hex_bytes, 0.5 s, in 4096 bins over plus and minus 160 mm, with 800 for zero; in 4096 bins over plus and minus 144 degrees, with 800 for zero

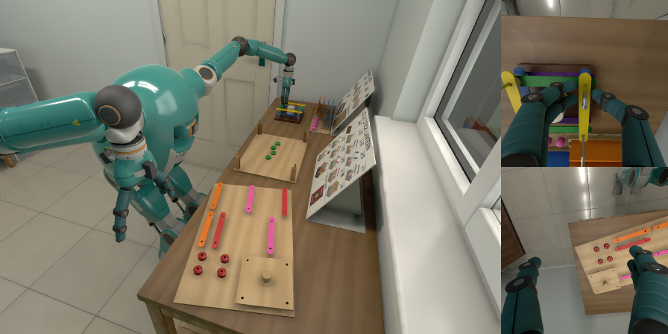R -215 415 427, 0 100 0, 38 0 93, 126, tips 0 -75 146, 12 74 147, -12 74 147. L 226 591 1552, 1 100 0, 34 -1 94, 21, tips 0 19 145, 12 -20 147, -12 -18 147. Base. Camera 666, 2 57 82, 100 -3 0

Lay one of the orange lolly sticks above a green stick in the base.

80080080080080080000080080080080080080080080080076B6084D9803805832D2C8008128018008008008007EB801800800800
